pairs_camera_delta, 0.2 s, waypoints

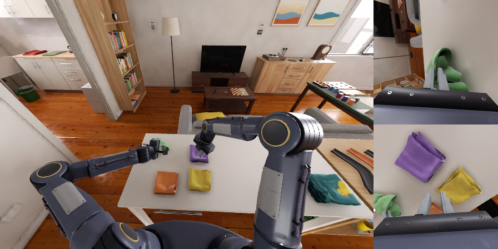R 74 170 722, -18 73 66, 62 60 -50, 22. L -179 145 836, 16 -1 99, -14 99 4, 7. Base. Camera 1595, 0 -75 -66

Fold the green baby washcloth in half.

R: position x=+0 y=+0 z=+0 rotation rx=-0.2 ry=+0.8 rz=+0.3 | L: position x=+0 y=-3 z=-5 rotation rx=-1.6 ry=-0.3 rz=-0.4 grip=+1 | base forward=+0 left=+0 turn_left=+0.0
